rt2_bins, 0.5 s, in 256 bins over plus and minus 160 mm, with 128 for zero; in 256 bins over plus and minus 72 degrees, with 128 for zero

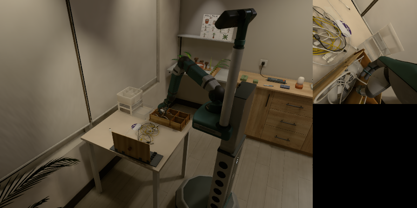R 578 -147 81, -7 -25 -96, 99 9 -10, 28, tips 16 25 124, 24 68 125, 6 68 125. Base. Camera -329 1239 1151, 50 -70 -51, -82 -58 0

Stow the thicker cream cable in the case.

0 128 127 126 128 128 128 206 128 132 128 128 124 128 129 124 128 128 128 128
